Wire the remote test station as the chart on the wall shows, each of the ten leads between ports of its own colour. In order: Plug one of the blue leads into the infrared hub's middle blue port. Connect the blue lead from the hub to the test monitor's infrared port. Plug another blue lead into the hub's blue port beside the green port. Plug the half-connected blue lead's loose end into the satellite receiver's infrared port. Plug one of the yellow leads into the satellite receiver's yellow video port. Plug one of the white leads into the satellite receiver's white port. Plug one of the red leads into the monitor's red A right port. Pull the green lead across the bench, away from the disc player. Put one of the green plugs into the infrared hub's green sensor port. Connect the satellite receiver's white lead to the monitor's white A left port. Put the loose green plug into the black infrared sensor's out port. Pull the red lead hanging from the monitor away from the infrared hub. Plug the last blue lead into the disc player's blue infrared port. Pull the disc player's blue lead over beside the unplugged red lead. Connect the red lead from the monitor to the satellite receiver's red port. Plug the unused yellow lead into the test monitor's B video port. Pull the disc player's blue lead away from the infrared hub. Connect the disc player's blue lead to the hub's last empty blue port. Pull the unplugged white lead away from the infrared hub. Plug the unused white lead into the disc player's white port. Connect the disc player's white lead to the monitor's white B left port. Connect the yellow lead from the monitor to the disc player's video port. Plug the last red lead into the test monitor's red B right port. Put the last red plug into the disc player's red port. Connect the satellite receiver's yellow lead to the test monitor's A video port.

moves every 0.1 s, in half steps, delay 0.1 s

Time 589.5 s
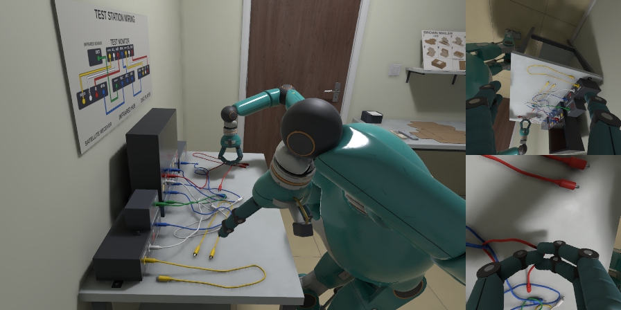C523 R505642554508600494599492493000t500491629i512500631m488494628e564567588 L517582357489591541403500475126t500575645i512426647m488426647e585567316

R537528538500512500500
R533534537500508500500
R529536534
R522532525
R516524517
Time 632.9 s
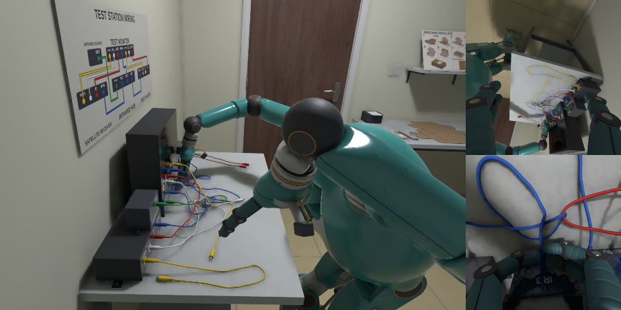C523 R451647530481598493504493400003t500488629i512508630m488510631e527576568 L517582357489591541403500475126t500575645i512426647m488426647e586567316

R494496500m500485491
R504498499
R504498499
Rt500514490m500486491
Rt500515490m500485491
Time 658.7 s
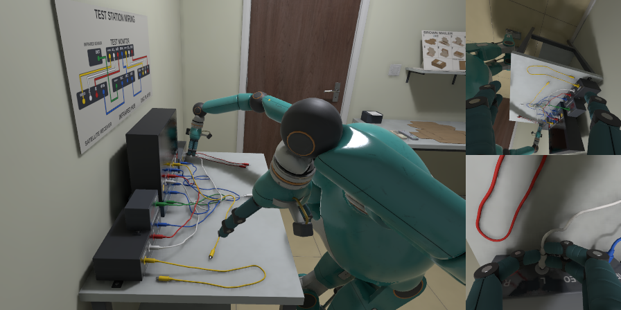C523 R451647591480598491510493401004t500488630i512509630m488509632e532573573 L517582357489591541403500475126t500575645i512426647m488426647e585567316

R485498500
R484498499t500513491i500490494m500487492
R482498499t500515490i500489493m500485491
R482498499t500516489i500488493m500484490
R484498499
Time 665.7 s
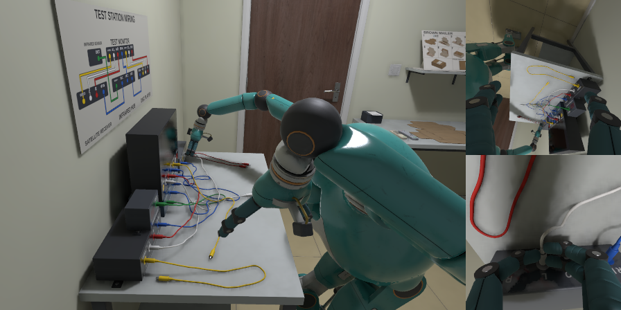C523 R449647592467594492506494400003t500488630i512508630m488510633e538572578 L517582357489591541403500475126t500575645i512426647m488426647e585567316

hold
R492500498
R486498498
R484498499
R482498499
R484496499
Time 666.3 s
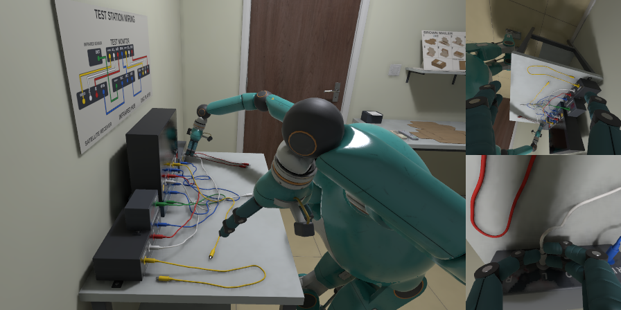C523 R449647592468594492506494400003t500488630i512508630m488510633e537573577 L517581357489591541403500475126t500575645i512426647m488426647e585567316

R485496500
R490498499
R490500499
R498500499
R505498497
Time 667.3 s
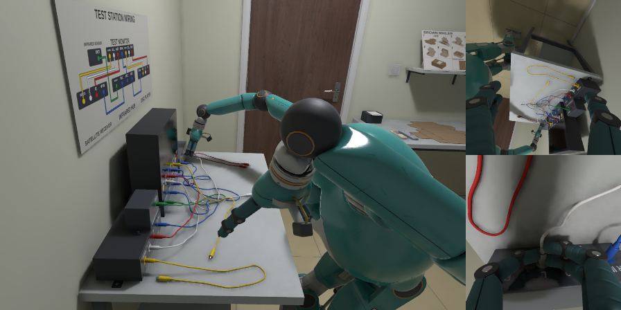C523 R448647591467594492506494400003t500488631i512508630m488509633e538572577 L517582357489591541403500475126t500575645i512426647m488426647e585567316

Rt500512491i500493495m500489492
Rt500502496i500502499m500500496
Rt500495499i500509500m500507498
Rt500493499i500510500m500509498
Ri500509501
Rt500497500i500504500m500504500
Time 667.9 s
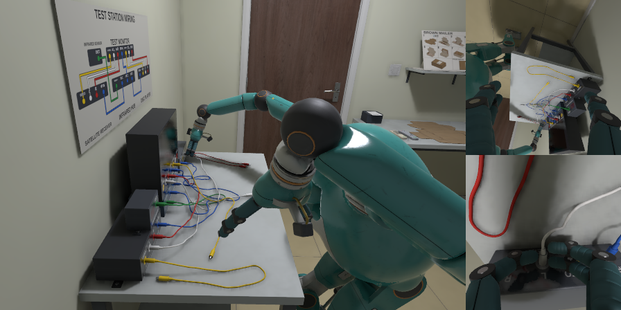C523 R449647591467594492506494400016t500483629i512516630m488515630e538572577 L517582357489591541403500475126t500575645i512426647m488426647e585567316

Ri500501500
R502498501
R512484502
R525470501500502500500e526472512
R543464494500512500500
R558466480499524498500
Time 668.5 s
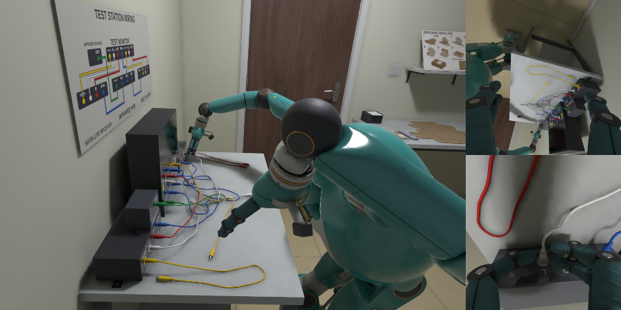C523 R452644592467594493506494400020t500481629i512518630m488518630e541569579 L517582357489591541403500475126t500575645i512426647m488426647e585567316

R565476459499538496500
R563486437499550498500
R557492429499558498500
R553494428497562497500
R552498430497566497500
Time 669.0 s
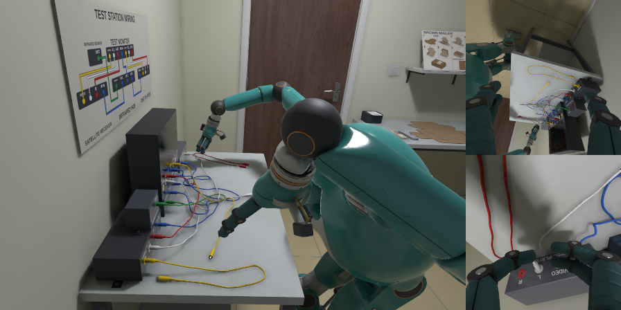C523 R468638579468595505467494406020t500481629i512518630m488518630e559563585 L517582357489591541403500475126t500575645i512426647m488426647e585567316

R552500430496572499500
R553498428494578498500
R553500428494580498500e473486486
R551500430496580499500
R550498432496582501500
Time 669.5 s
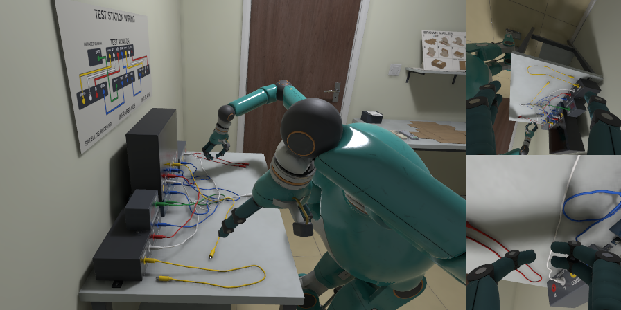C523 R483637560478595520415491448020t500481629i512518630m488518630e558561585 L517582357489591541403500475126t500575645i512426647m488426647e585567316

R552500432494582500500
R552500432496582501500
R551500430497582503500e458480473
R553500428497582503500e461480471
R555500429497580503500e463486472
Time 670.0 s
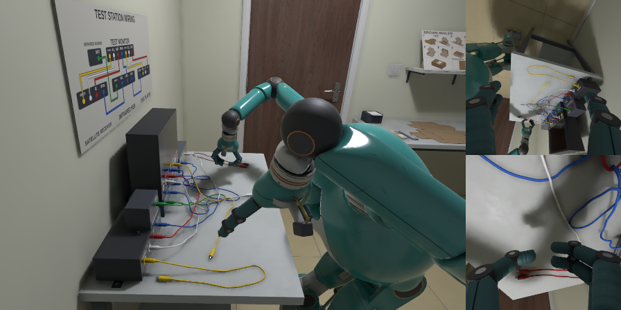C523 R498637541495596527403489523020t500481629i512518630m488518630e547557579 L517582357489591541403500475126t500575645i512426647m488426647e585567316

R556504425497580503500e461486469
R559508424498578506500e460486465
R558512426499572504500e462488466
R555516429499562504500
R546520439499548502500
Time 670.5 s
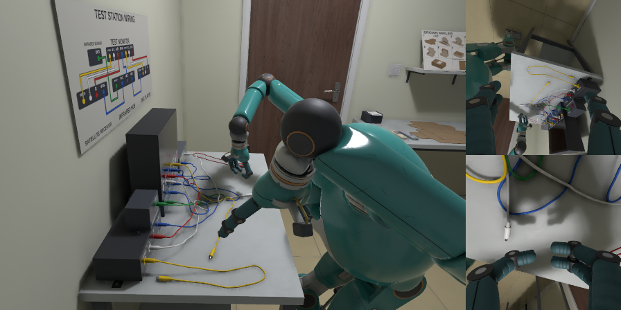C523 R514639520510597522444487582020t500481629i512518630m488518630e537553570 L517582357489591541403500475126t500575645i512426647m488426647e585567316

R538526451499536502500
R527530464499524502500
R517528480499512502500
R507516492498504499500
R501504498498502499500
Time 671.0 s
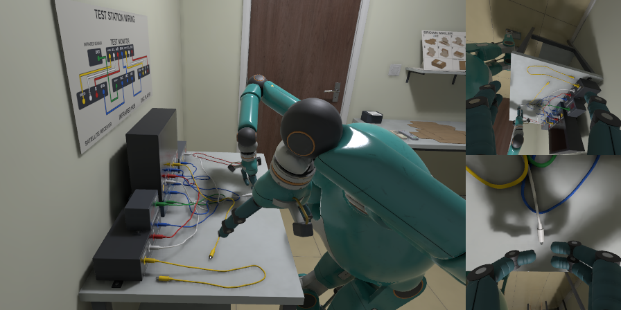C523 R524646507514597519471485595020t500481629i512518630m488518630e527554561 L517582357489591541403500475126t500575645i512426647m488426647e585567316

hold
hold
R487512500501498498500
R477524501
R479534500501498498500
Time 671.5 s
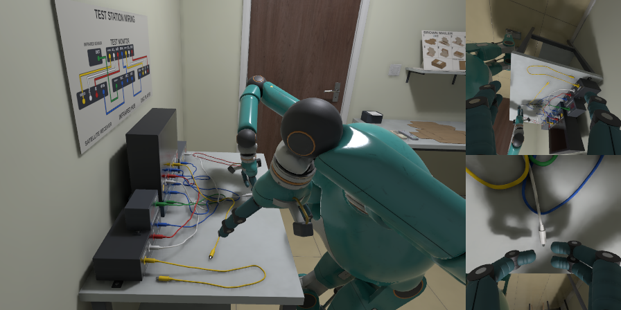C523 R523647507515597518472486595020t500481629i512518630m488518630e527555561 L517582357489591541403500475126t500575645i512426647m488426647e585567316

R485540500501498498500
R494534500
R500524500e490506491
R500512500
hold
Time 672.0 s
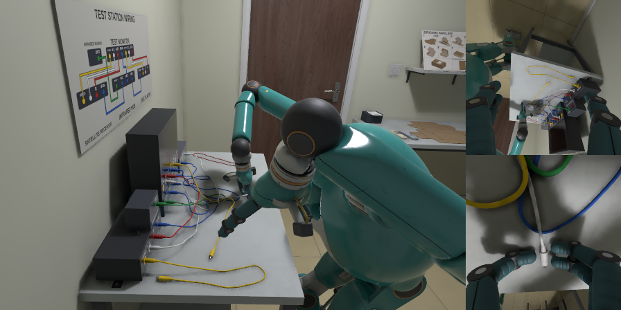C523 R520656507516597519470486595018t500482627i512518630m488518630e522559558 L517582357489591541403500475126t500575645i512426647m488426647e586567316

Rt500499503
Rt500498504i500499501
Rt500502503i500496501m500496500
Rt500503502m500495500
Ri500495500
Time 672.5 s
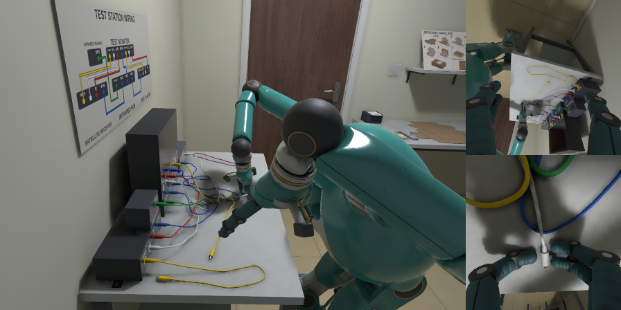C523 R520656507516597518470487595016t500484628i512517630m488516630e523559558 L517582357489591541403500475126t500575645i512426647m488426647e586567316

Ri500495500m500495500
Rt500502502m500495501
Ri500496501m500495500
Rt500499502i500496501m500501500
Rt500497502i500496501
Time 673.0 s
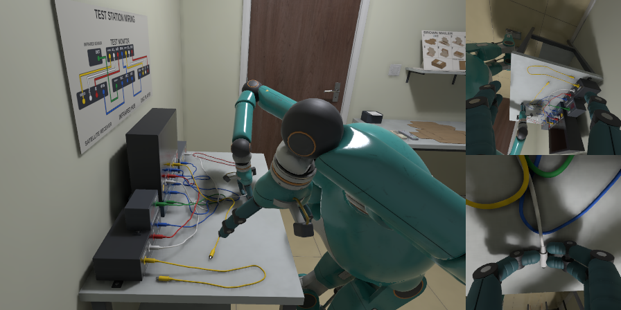C523 R520656507516597519471486595007t500487628i512512630m488511631e522559558 L517582357489591541403500475126t500575645i512426647m488426647e586567316

Ri500496501
Ri500496501
Ri500496501
Rt500501500i500499500m500498499
Rt500506498i500497498m500494497
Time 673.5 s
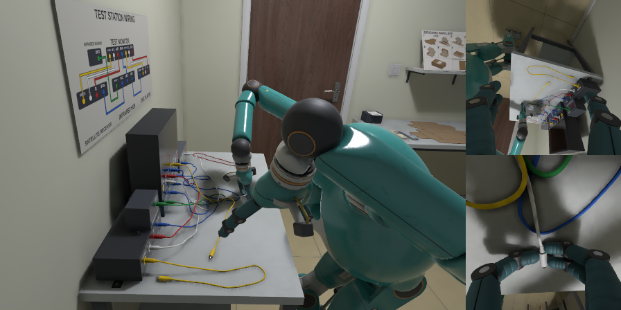C523 R520656507515597519471486595007t500486628i512509630m488512631e523559558 L517582357489591541403500475126t500575645i512426647m488426647e586567316

Rt500510495i500493496m500491495
R499506502t500510495i500492496m500491495
R499496502t500510495m500490495
R499484502i500492497
R500470500t500509495
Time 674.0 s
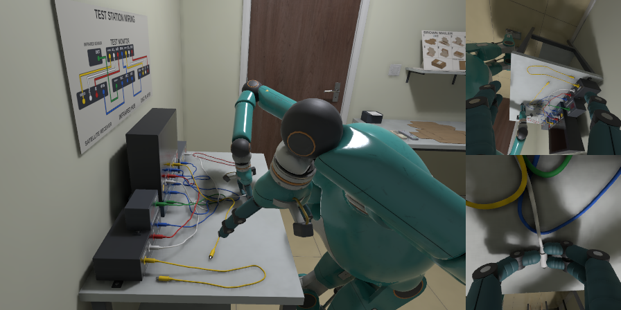C523 R520655507516597519471486595004t500488628i512508629m488511630e523559558 L517582357489591541403500475126t500575645i512426647m488426647e586567316

R500466500t500508497i500494498m500492497
R500478500t500508496
Rm500492496
Ri500493497
hold
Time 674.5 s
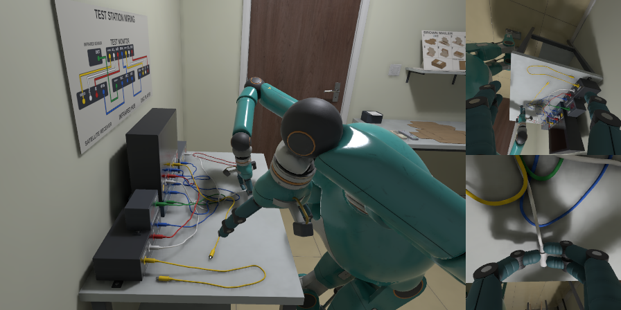C523 R519650507516597519471486595004t500488629i512508630m488511631e525556560 L517582357489591541403500475126t500575645i512426647m488426647e586567316

R500498500500498500500
R498484501500488500500
R493466504500476500500
R482456511502460501500
R471456519502446501500
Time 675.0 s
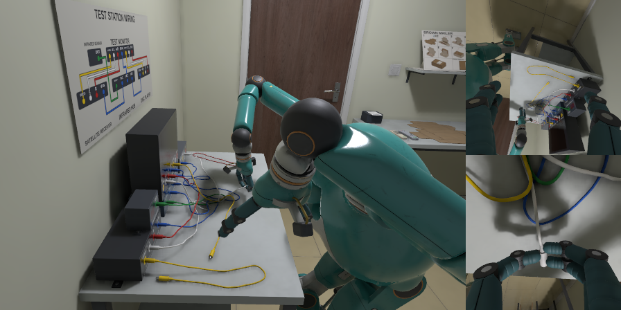C523 R518644508513597521458486590004t500488629i512508630m488511631e526554560 L517582357489591541403500475126t500575645i512426647m488426647e586567316

R461462526500434500500e523484513
R453472532500424500500e525490520
R450480533502420501500e526496525
R450486533501420502500
R455488532501420502500t500510494i500492496m500490495
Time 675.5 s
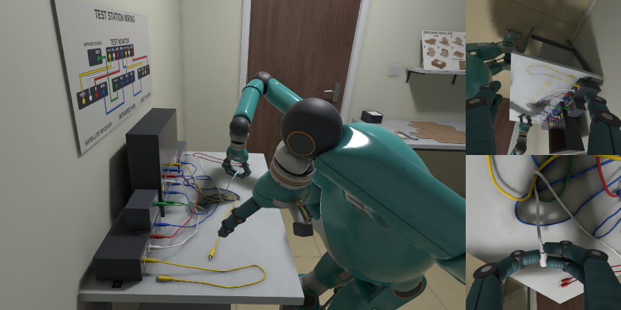C523 R506636516495597525411484543004t500488629i512508630m488511631e533551565 L517582357489591541403500475126t500575645i512426647m488426647e586567316

R455486530499420502500t500509495i500493496m500491495
R456484527500420500500t500510495
R455484524499420502500t500511493i500492495m500490494e541508531
R451486518499420502500t500512493i500491495m500489494e536504526
R448488514499420502500t500513492i500490494m500488493
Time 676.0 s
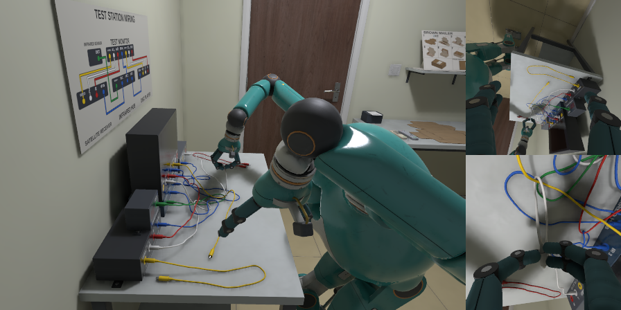C523 R493632523477596514406482470004t500488629i512507630m488511631e543554575 L517581357489591541403500475126t500575645i512426647m488426647e586567316

R445490510498420501500
R443488510498418501500t500511493i500491495m500489494
R438490511498420501500t500512493m500488494
R434490511498422501500t500513492i500490494m500488493
R434490509498426501500t500512493i500491495m500489494e475502486
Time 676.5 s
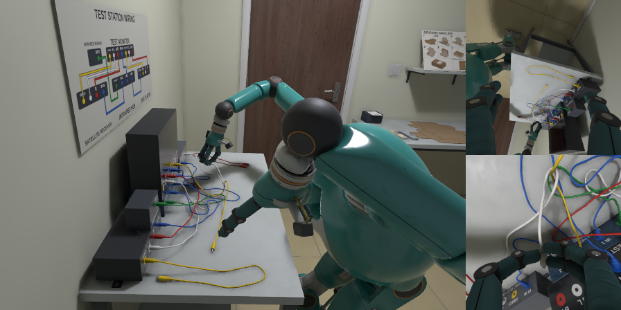C523 R476629526473596493453480414004t500488630i512507630m488511631e548557579 L517582357489591541403500475126t500575645i512426647m488426647e585567316

R435492508498436501500t500509494i500493496m500491495
R440494505499452502500t500511493i500492495m500490494
R446500505499466502500t500510494i500492496m500490495
R455500503500482500500m500491495
R466502500
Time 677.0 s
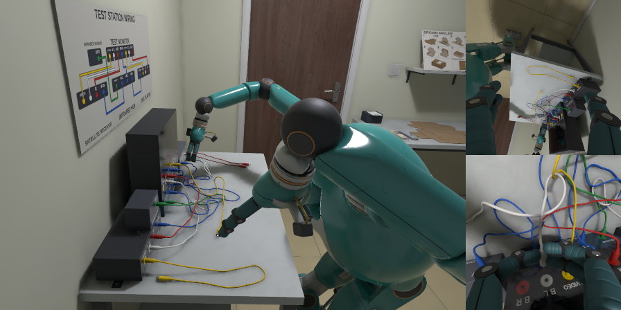C523 R460627528479596480497479402004t500488630i512507631m488511631e539559574 L517582357489591541403500475126t500575645i512426647m488426647e585567316

R482500499501500502500
hold
hold
hold
hold
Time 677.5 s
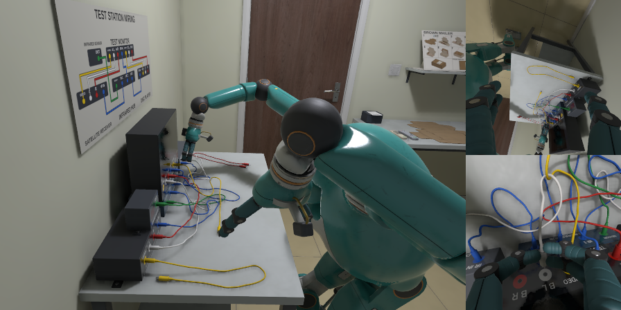C523 R456627528479596480498479402004t500488630i512507631m488511631e535559571 L517582357489591541403500475126t500575645i512426647m488426647e585567316

hold
hold
R492502500500498500500t500511493i500491495m500489494
R484502499t500512493
R482502499
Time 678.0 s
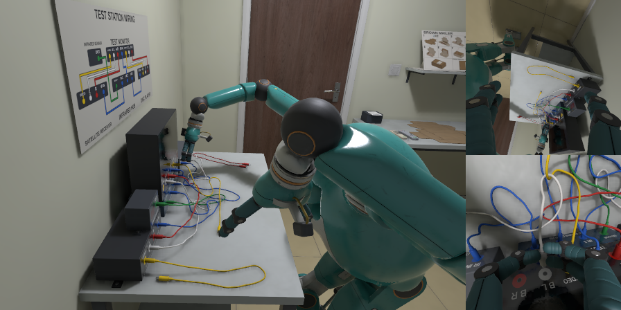C523 R455627528479596480499479402004t500488630i512507631m488511631e535559571 L517582357489591541403500475126t500575645i512426647m488426647e585567316

R484502499
R487502500
R489500501499500502500
R490498499
R490498499e494494492
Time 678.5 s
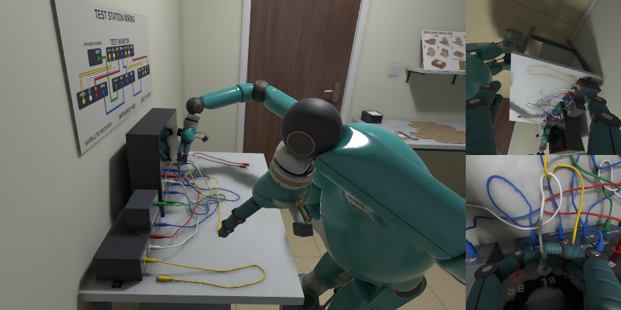C523 R451628528478596480499479402004t500488630i512507631m488511632e532560569 L517582357489591541403500475126t500575645i512426647m488426647e585567316

R489500501t500513492i500490494m500488493
R485498500t500514490i500489493m500487492
R483498501500500500500t500515489i500487492m500485491
R481496501t500516489
R481496501
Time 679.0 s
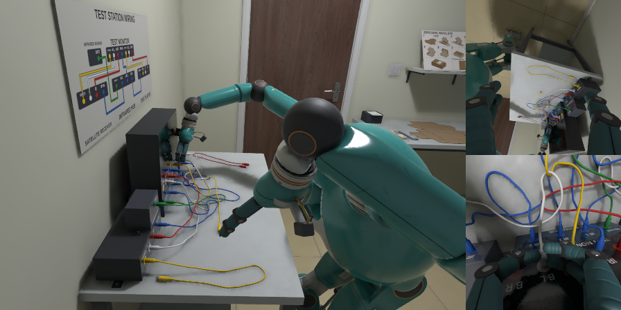C523 R450628527479596480499479402003t500488630i512507630m488511631e530560567 L517581357489591541403500475126t500575645i512426647m488426647e585567316

hold
R496498501
R504498501
R504498499
hold
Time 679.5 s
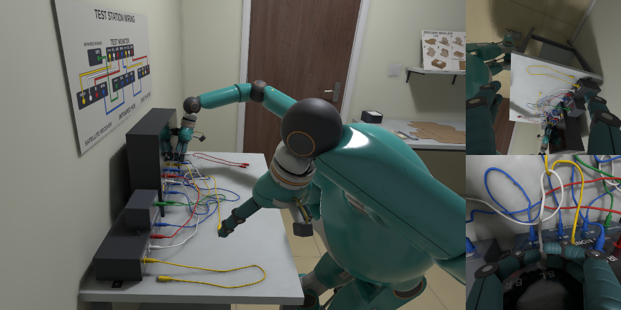C523 R449627527478596480499479402003t500488630i512507630m488511632e530560567 L517582357489591541403500475126t500575645i512426647m488426647e585567316

Rt500515489i500488493m500486491
Rt500516489m500485491
Rt500516488i500487492
Rt500511492i500492495m500490493
Rt500501497i500503499m500500497
Rt500494499i500510500m500506498
Rt500493500i500511500m500508499
R502500501t500493501
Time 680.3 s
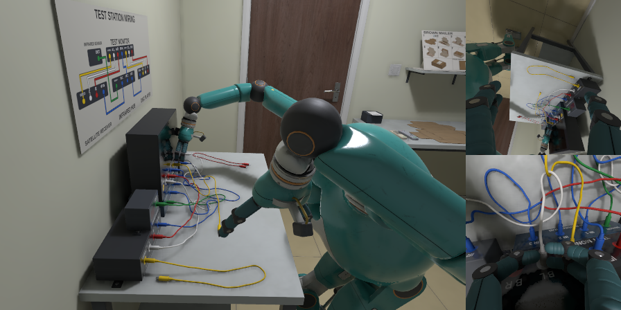C523 R449627527479596480499479402010t500485629i512512630m488513630e530560567 L517582357489591541403500475126t500575645i512426647m488426647e585567316

Rt500497500i500504500
Ri500501500m500501500
R502498501
R510486503
R520470504500498500500
R539466495500492500500
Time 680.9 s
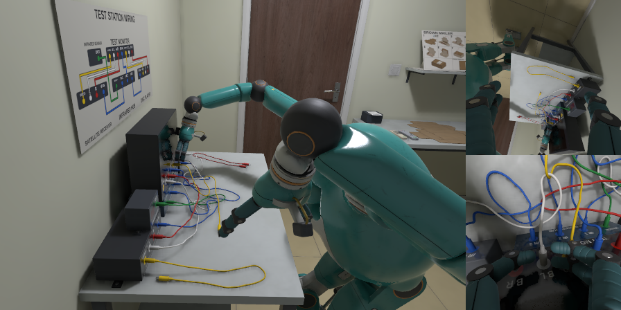C523 R450626528478596480499479402020t500481629i512518630m488518630e531560568 L517582357489591541403500475126t500575645i512426647m488426647e585567316

R556474475500484500500
R557496442502470499500e513490506
R552514411502456499500e488490486
R549522394502446499500e472496475
R548518389502438499500e464502468
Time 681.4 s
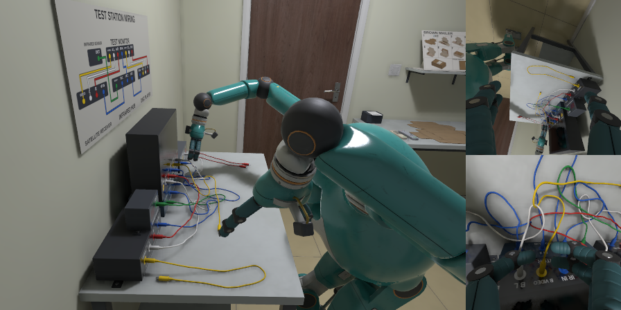C523 R464622516483596477521481404020t500481629i512518630m488518630e535557570 L517582357489591541403500475126t500575645i512426647m488426647e586567316

R550516390502432499500e458502460
R550514390502430501500e456500453
R548514389502428501500e452504446
R548516389502428501500e448508436
R547518391502432501500e449504426
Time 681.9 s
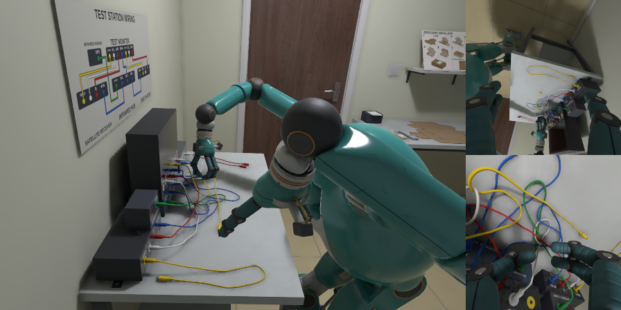C523 R478627485499597475575484436020t500481629i512518630m488518630e523557558 L517582357489591541403500475126t500575645i512426647m488426647e585567316

R547524393502436501500e451510420
R542536402499444502500e456520424
R538546415499454502500e463526430
R531548432499464502500e470526439
R524550447500474500500e476528449
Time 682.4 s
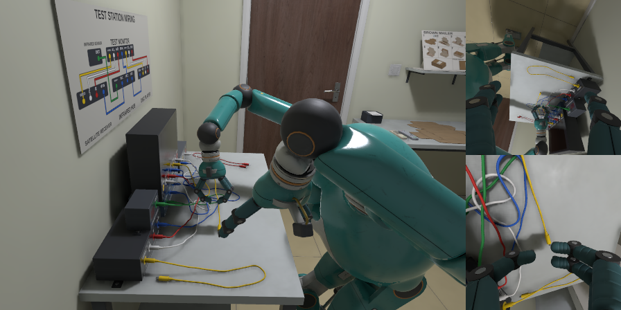C523 R490636457511597479598486487020t500481629i512518630m488518630e510561537 L517582357489591541403500475126t500575645i512426647m488426647e585567316

R514548467500484500500e485528468
R508536481499492502500e491518481
R504522493
hold
R500500500
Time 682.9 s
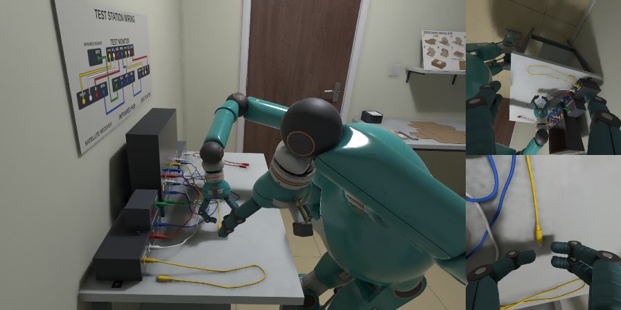C523 R494646448514597481599486501020t500481629i512518630m488518630e506567528 L517582357489591541403500475126t500575645i512426647m488426647e585567316

R500500500
R499502502498498499500
R500510513
R499518525496500499500
R499532525494500500500
R499540516
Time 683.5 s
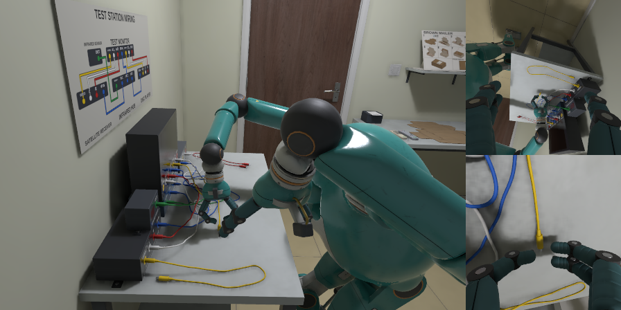C523 R494649451514597480599486502020t500481629i512518630m488518630e507569531 L517582357489591541403500475126t500575645i512426647m488426647e586567316

R502536509498498499500
R501524502
R500514500
Rt500499502
Rt500499503
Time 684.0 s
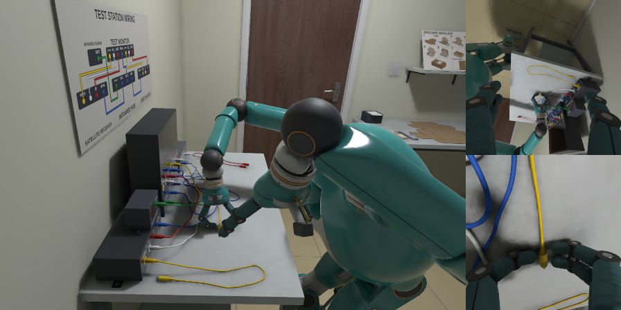C523 R494655453514596477599487503019t500482627i512518630m488518630e506573534 L517582357489591541403500475126t500575645i512426647m488426647e586567316

hold
Rt500502503i500496501m500496500
Rt500503502m500495500
Ri500495500
Rt500502501i500495500m500495500
Rt500502501m500495500
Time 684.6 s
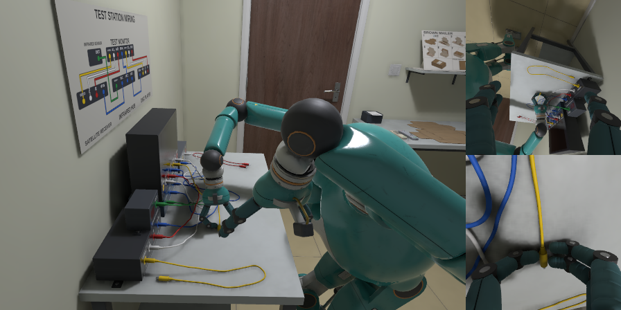C523 R494655453514596477599487503011t500486628i512515630m488514630e506573533 L517582357489591541403500475126t500575645i512426647m488426647e586567316

Ri500496501
Rt500497502i500496501m500501500
Ri500496501m500501500
Ri500496501
Ri500496501
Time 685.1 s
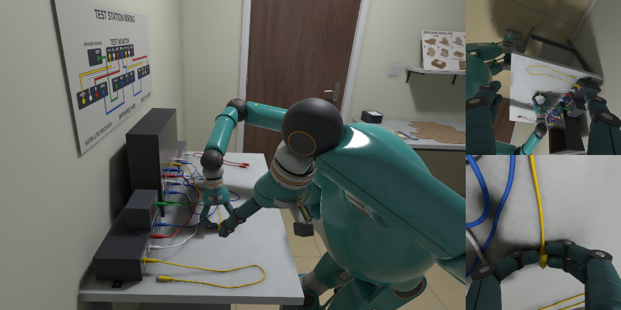C523 R494655453514596478599487503008t500486628i512510630m488512631e506573533 L517582357489591541403500475126t500575645i512426647m488426647e586567316

Ri500496501
Ri500499501
Rt500504499i500498499m500496498
Rt500508497i500495498m500493496
R499508502t500511494i500492496m500490494
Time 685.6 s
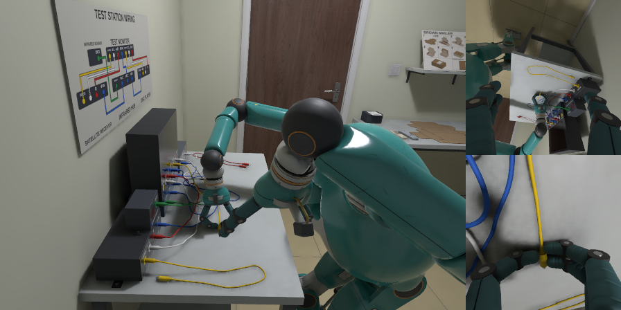C523 R494655453514596478599487503006t500487628i512508629m488511630e506573533 L517582357489591541403500475126t500575645i512426647m488426647e586567316

R501498502t500511495m500490495e501492498
R501486502
R500472500t500510495
R501464498t500508496i500494498m500492496
R500476500
